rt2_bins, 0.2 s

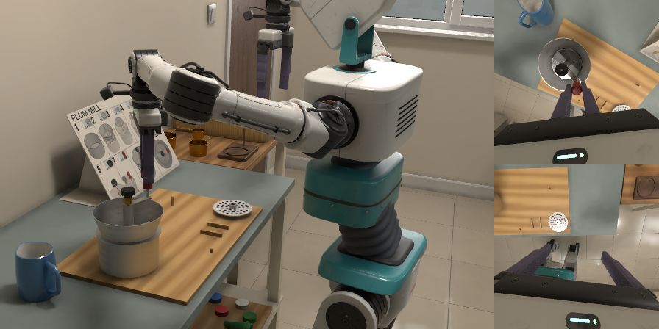R 345 -141 356, 0 0 -100, 0 -100 0, 128. L 429 316 222, 0 -1 -100, 71 -71 1, 24. Base. Camera -384 1357 738, 44 -83 -34, -87 -49 5

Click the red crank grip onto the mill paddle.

0 128 128 128 128 128 128 0 129 128 128 128 128 128 253 128 128 128
